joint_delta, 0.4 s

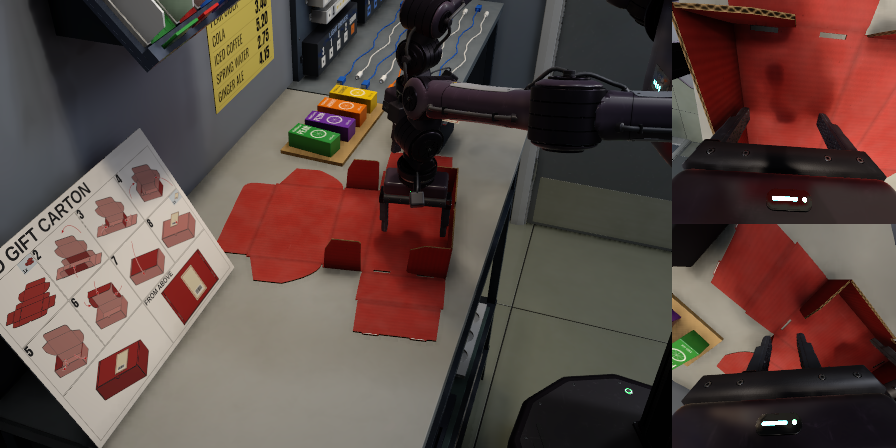R joints 101 50 -111 98 -72 2 104, 513 -255 97, 9 1 -100, -55 84 -4, 36. L joints 91 -6 -113 61 -64 15 57, 514 -87 36, -3 -12 -99, 97 -23 -1, 98. Torso joints 765. Base. Camera 727 1039 891, -5 -80 -60, -100 6 -1

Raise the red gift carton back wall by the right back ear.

R464428526351511485745500 L474511529494545507491500 B500500500
